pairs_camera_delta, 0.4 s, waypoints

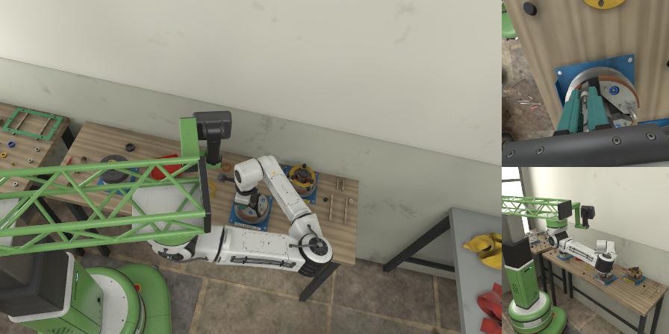R -33 138 1382, -10 53 84, 19 -82 54, 13. Base. Camera 1313, 10 -53 -84

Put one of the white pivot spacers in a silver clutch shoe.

position x=+0 y=+0 z=+1 rotation rx=+0.0 ry=-0.1 rz=+0.0 grip=+13 | base forward=+0 left=+0 turn_left=+0.0
